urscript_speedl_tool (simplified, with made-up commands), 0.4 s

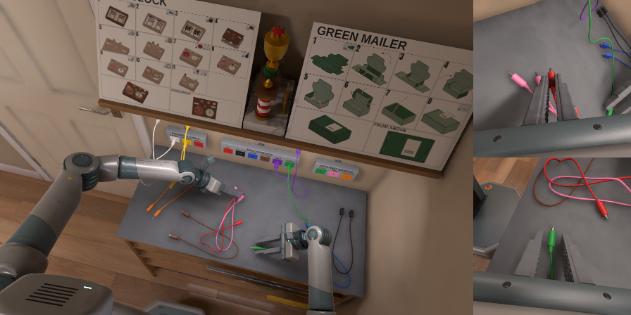R 143 1268 373, -70 71 6, 8 0 100, 30. L 55 1218 578, 75 66 0, 50 -57 -65, 11. Base. Camera 1285, 4 85 52, 100 -4 0

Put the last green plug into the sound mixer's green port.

right: speedl(in_tool([-0.001, 0.000, -0.001, 0.00, 0.01, 0.00]), a=5)
right: rq_move(255)
left: speedl(in_tool([0.000, 0.000, 0.000, 0.00, 0.00, 0.00]), a=5)
left: rq_move(255)
set_base([0.000, 0.000, 0.000])
